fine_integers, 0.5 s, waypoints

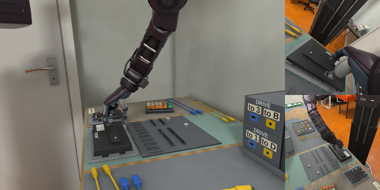R 305 -132 60, -1 -1 -100, -78 63 0, 34, tips 13 16 104, 20 62 105, 5 63 105, -8 34 56, -18 33 50. Base. Camera -119 -626 290, 73 64 -22, 65 -76 -5
30451,-13168,6007,13554,-28235,19,3441,1281,1583,10443,1983,6222,10521,508,6346,10484,-843,3383,5559,-1776,3294,5009,0,0,0

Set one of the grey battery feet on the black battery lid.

39138,-18530,5180,4642,-31041,17,1869,1289,2934,10230,1981,5435,10420,519,5622,10384,-841,3375,5468,-1776,3280,4931,-3,24,-2
